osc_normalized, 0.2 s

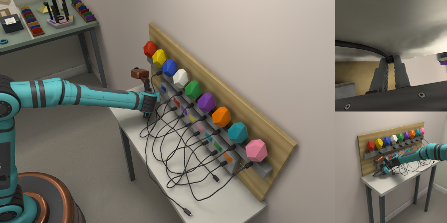R 775 380 836, 16 81 -56, -99 15 -6, 12. Camera 682 -624 1761, 13 68 -72, 98 -18 0

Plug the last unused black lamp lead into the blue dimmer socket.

[0.000, 0.000, 0.000, 0.000, 0.000, 0.000, 0.99]
